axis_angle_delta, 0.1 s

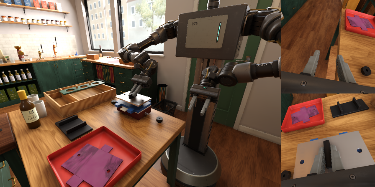R 563 -188 112, 81 2 -59, 3 -100 0, 14. L 512 137 110, 84 3 -54, 3 -100 0, 38. Camera 1011 280 382, -68 -62 -38, -67 74 -2

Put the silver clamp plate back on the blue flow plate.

right position: -0.1 -0.1 -0.6; rotation: 0.43 -0.80 0.41 0.1; gripper: 0.0
left position: 0.0 0.0 0.0
